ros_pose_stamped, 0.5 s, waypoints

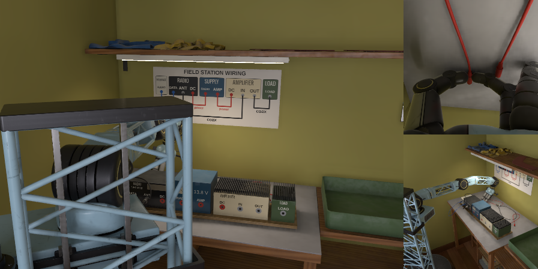R 887 -402 7, 3 32 -95, -96 28 6, 6, tips 0 -17 158, 30 119 162, 0 12 160, -30 116 164. Base. Camera -719 98 636, 88 -40 -24, -41 -91 1
pose: {position: {x: 0.8871, y: -0.4025, z: 0.0070}, orientation: {x: -0.586, y: 0.794, z: 0.119, w: 0.108}}
gripper: {position: 0.0057}
thumb: {thumb_x: 0.0000, thumb_y: -0.0172, thumb_z: 0.1576}
index: {index_x: 0.0303, index_y: 0.1188, index_z: 0.1620}
middle: {middle_x: 0.0000, middle_y: 0.0118, middle_z: 0.1598}
ring: {ring_x: -0.0303, ring_y: 0.1161, ring_z: 0.1643}
base: {forward: 0.0000, left: 0.0000, turn_left: 0.000}

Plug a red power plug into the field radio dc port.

pose: {position: {x: 0.8862, y: -0.4022, z: 0.0050}, orientation: {x: -0.584, y: 0.795, z: 0.130, w: 0.100}}
gripper: {position: 0.0000}
thumb: {thumb_x: 0.0000, thumb_y: -0.0130, thumb_z: 0.1555}
index: {index_x: 0.0303, index_y: 0.1197, index_z: 0.1619}
middle: {middle_x: 0.0000, middle_y: 0.0048, middle_z: 0.1568}
ring: {ring_x: -0.0303, ring_y: 0.1200, ring_z: 0.1614}
base: {forward: -0.0001, left: 0.0000, turn_left: 0.000}
